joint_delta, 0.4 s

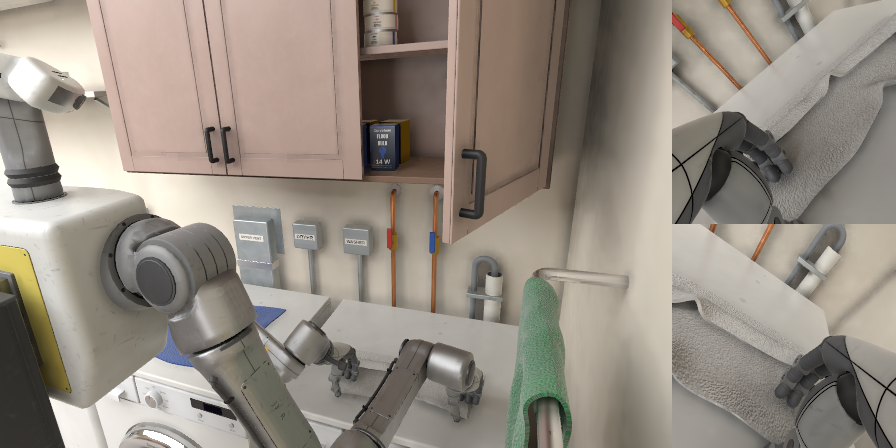R joints -4 26 16 98 27 -60 -1, 504 -567 20, 7 -1 -100, 98 -19 7, 46, tips 13 19 134, 25 82 135, 6 82 136, -11 83 131. L joints 62 -13 -103 68 21 -76 111, 486 -284 21, 6 -1 -100, -99 13 -7, 47, tips 13 -19 134, 25 -83 135, 6 -83 135, -11 -83 131. Torso joints 889. Camera -328 -644 754, 87 38 -32, 39 -92 -5

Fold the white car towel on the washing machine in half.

R501499499494501504498497t501504500i500497500m500497499r500496500 L499499499495501504498497t500497500i500503500m501503500r500504500
